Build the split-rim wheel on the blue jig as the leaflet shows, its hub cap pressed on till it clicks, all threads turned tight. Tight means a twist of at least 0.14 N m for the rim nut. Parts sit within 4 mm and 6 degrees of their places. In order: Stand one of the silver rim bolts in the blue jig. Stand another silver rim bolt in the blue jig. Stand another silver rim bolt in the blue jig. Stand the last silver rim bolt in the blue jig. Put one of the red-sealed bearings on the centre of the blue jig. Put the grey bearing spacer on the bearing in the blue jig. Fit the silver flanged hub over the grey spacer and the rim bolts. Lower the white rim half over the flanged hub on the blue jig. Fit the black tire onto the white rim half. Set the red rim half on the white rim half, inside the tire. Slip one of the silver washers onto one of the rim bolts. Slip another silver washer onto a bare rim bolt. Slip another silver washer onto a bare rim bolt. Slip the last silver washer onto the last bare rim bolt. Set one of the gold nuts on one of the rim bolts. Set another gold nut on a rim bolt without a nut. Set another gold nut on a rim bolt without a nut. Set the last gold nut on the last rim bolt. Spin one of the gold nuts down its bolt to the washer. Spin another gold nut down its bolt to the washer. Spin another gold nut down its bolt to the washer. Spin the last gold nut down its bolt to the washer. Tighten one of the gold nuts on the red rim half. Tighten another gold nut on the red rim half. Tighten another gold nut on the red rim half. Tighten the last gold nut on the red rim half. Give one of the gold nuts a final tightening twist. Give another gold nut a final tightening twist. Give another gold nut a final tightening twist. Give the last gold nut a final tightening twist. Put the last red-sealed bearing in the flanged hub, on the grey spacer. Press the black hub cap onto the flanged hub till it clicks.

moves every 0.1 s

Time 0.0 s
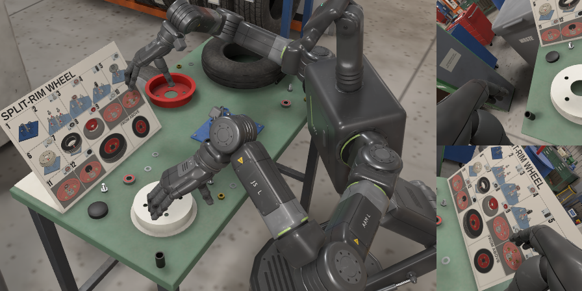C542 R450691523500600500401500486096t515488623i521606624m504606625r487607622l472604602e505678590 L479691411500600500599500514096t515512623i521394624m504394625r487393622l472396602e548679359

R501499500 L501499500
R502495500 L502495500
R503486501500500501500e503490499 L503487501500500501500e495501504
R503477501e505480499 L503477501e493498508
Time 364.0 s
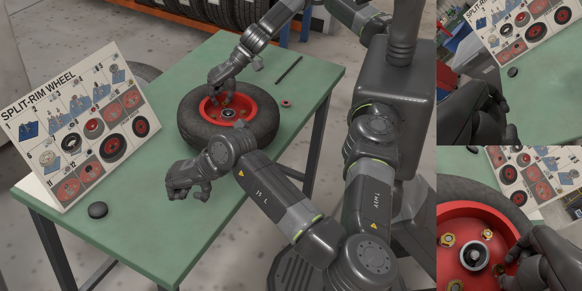C542 R500717538500600500402500479010t512527625i515561625m506544574r490540566l479539560e577650601 L482695419500600500592501461009t518470606i518435608m506457574r490460566l478461559e556667353

R503499487
R507499487t505505499
R513499492t508507499
R518499500t507508499
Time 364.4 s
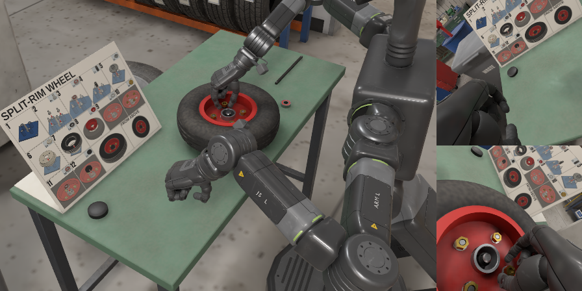C542 R504717534500600500402500479008t516530624i515563625m506544574r490540566l479539560e575650600 L482696419500600500592500462009t518470606i518435608m506457574r490460566l478461559e556667353

R514499508t503504499
R506500513t499500500
R499500516t498498500
R495501517i499496499
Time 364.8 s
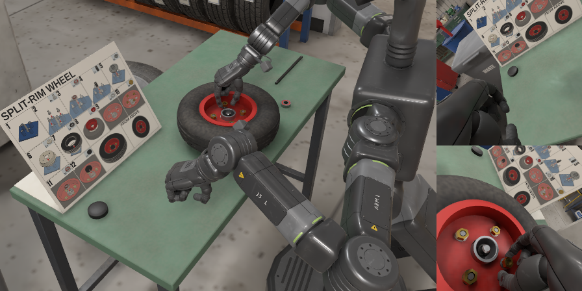C542 R505717538500600500402500478010t516531624i515569627m506544574r490540566l479539560e579650603 L482696418500600500592500462009t518470606i518435608m506457574r490460566l478461559e556667353

R488501510i500492498e496497497
R483500500i500492498
R487499493i500496499
R496499488i500501500
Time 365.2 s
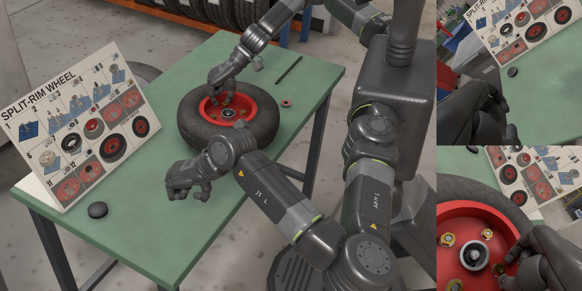C542 R500717538500600500402500479010t512527624i516561625m506544574r490540566l479539560e577649601 L482695419500600500592500461009t518470606i518435608m506457574r490460566l478461559e556667353

R502499487
R507499487t505505500i500502501
R514499492t507507500
R519499500t507509499
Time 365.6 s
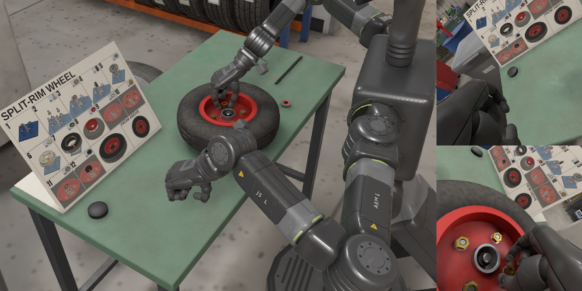C542 R504717534500600500402500479008t515530625i516563626m506544574r490540566l479539560e575649600 L482696419500600500592500462009t518470606i518435608m506457574r490460566l478461559e556667353

R514500508t502504500
R505500513t499500500
R499500516t498498500
R495500517i499496499
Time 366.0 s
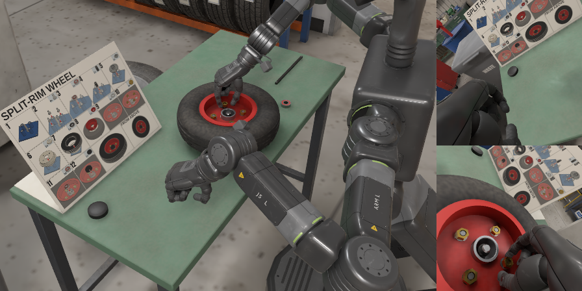C542 R505717538500600500402500478010t515531624i515570627m506544574r490540566l479539560e579650603 L482696418500600500592500462009t518470606i518435608m506457574r490460566l478461559e556667353

R488501510i499492498
R483500500i500492498
R487500492
R496500488i500501500
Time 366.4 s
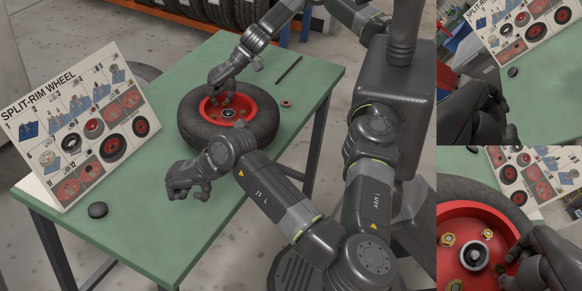C542 R500717538500600500402500479010t512527625i515561625m506544574r490540566l479539560e577650601 L482695419499600500592501461009t518470606i518435608m506457574r490460566l478461559e556667353

R502499487
R505499487t506505500
R504499490
Rt508509499
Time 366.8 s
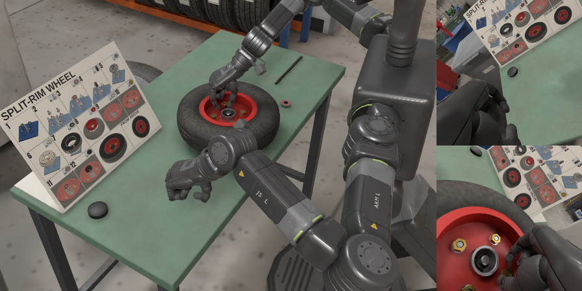C542 R502717534500600500402500479012t515526625i515563625m506544574r490540566l479539560e574650599 L482695419500600500592500462009t518470606i518435608m506457574r490460566l478461559e556667353

Rt505509498
hold
Rt500505499
Rt499502500
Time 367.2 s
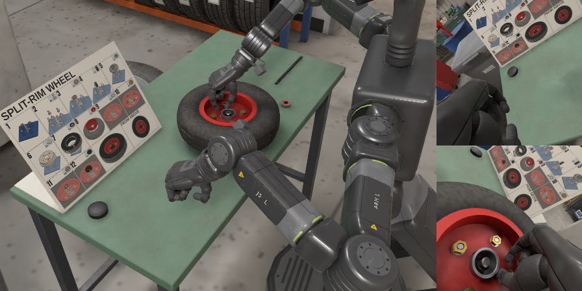C542 R501717534500600500402500479004t519534624i515563625m506544574r490540566l479539560e574650599 L482695419500600500592500462009t518470606i518435608m506457574r490460566l478461559e556667353

Rt498501500
Rt497500500
Rt496499500
R500500502t496498500
Rt496498500
Rt496498500
Rt495497500
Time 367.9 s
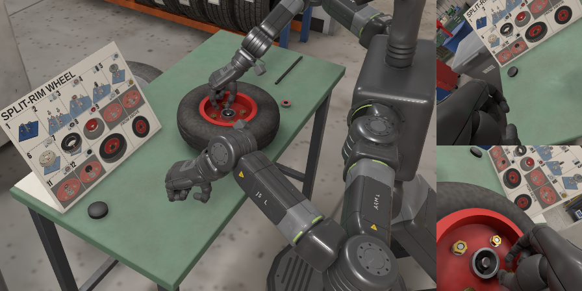C542 R501717534500600500402500479005t518533624i515563625m506544574r490540566l479539560e574650599 L482695419500600500592500462009t518470606i518435608m506457574r490460566l478461559e556667353

R506499503t495497500e503496501
R516499505t494497500
R517499509
R510500511t499499500
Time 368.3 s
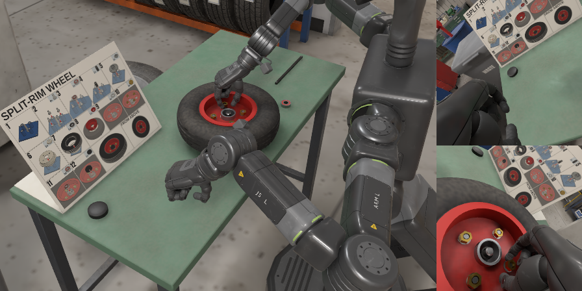C542 R506717536499600500402499479010t512530624i516566626m506544574r490540566l479539560e578649601 L482695419500600500592500462009t518470606i518435608m506457574r490460566l478461559e556666353

R502500513t503500501
R497501516i499495499
R492501514t502501500i499492499
R485500505i500490499
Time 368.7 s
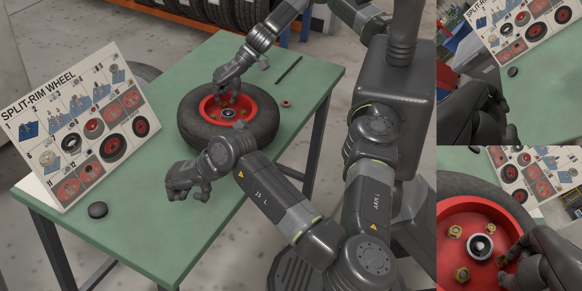C542 R504717540500600500402500479008t517531624i515564626m506544574r490540566l479539560e580650603 L482695419500600500592500462009t518470606i518435608m506457574r490460566l478461559e556666353

R484500496
R491499490i500499499
R500499487i500502500
R504499487
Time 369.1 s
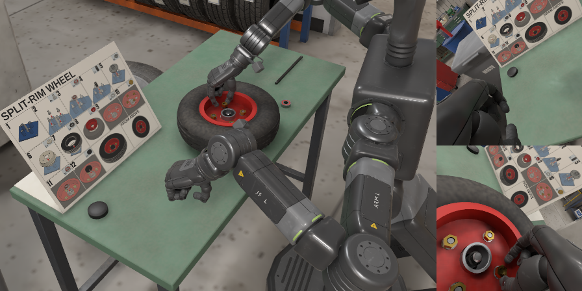C542 R501717537500600501402500479011t509526624i516561625m506544574r490540566l479539560e576650600 L482695419500600500592500461009t518470606i518435608m506457574r490460566l478461559e556666353

R510500489t506505500
R518499495t508507500i500501500
R518499503t507507499
R510499511t501502500
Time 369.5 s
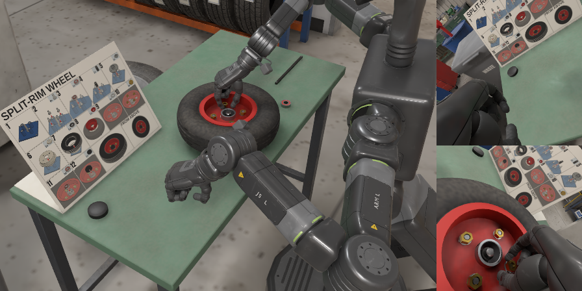C542 R506717535499600500402500478008t517532624i516566626m506544574r490540566l479539560e578650601 L482696418500600500592500462009t518470606i518435608m506457574r490460566l478461559e556666353

R502500515t499499500
R498501517t498498500i499495499e507497504
R492501514i499491498
R485500505i500490498
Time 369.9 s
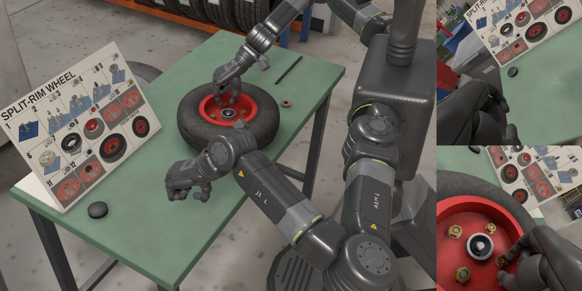C542 R504717540500600500402500479009t517531624i515566626m506544574r490540566l479539560e580649603 L482695419500600500592501462009t518470606i518435608m506457574r490460566l478461559e556666353

R484500496t498499500
R491499490i500499500
R500499488i500502500
R504499487t503503500i500503501
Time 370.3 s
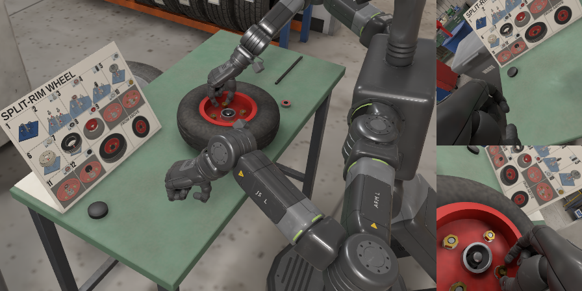C542 R501717537500600501402500479012t509526625i516561625m506544574r490540566l479539560e576649600 L482695419500600500592500461009t518470606i518435608m506457574r490460566l478461559e556666353

R510500489t506505500
R517499495t508507499
R517499504t505508499
R510499511t501502500
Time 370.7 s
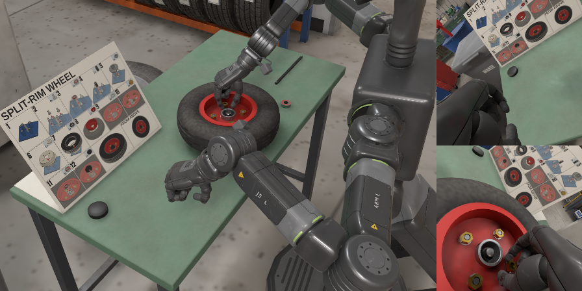C542 R506717535500600500402500479007t517532624i516566626m506544574r490540566l479539560e577649601 L482696418500600500592500462009t518470606i518435608m506457574r490460566l478461559e556666353

R502500515t499499500
R497501517t498498500i499496499
R492501514i499492498
R485500505i499491498
